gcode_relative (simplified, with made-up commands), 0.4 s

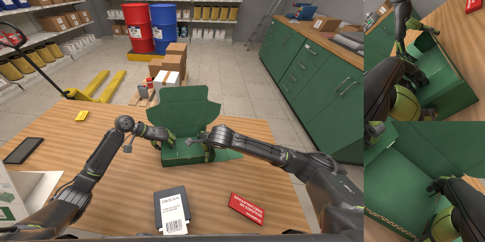R 407 -110 857, -16 -3 -99, 98 12 -17, 96, tips 15 -8 122, 21 108 118, 5 119 114, -14 121 113, -29 117 92. L 419 72 874, 0 -20 -98, -8 98 -20, 43, tips 15 -17 125, 21 -74 126, 4 -77 125, -13 -71 121, -27 -73 110. Base. Head -1 48. Camera 100 -2 1414, 67 -1 -74, -2 -100 0

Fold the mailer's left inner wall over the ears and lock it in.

T1 G91 G1 X1.1 Y-0.7 Z0.0 A-0.1 B0.7 C-0.2 S79.9
T1 M100 (thumb) 0.1 13.0 0.8
T1 M100 (index) -0.1 -6.9 3.8
T1 M100 (middle) 0.0 -4.3 2.8
T1 M100 (ring) -0.7 -3.6 2.6
T1 M100 (little) -0.4 -4.5 3.5
T2 G91 G1 X0.0 Y0.0 Z0.0 A0.0 B0.0 C0.0 S41.6
